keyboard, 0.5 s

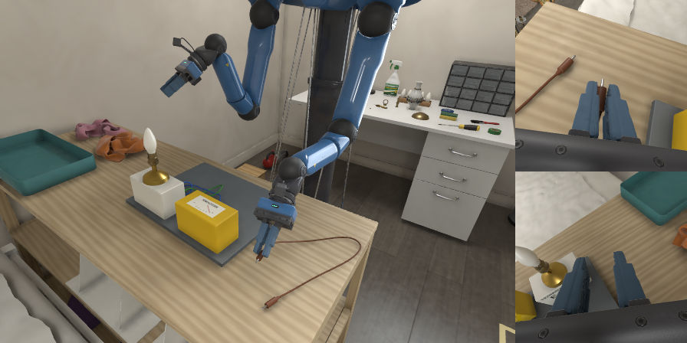R -294 263 996, -70 59 -41, -46 6 88, 31. L 21 520 537, -35 57 -74, -90 1 43, 12. Base. Camera 590, 1 49 87, 100 -2 0

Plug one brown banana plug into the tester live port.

L> a14 r14 w114 i1 e6 l1 x11
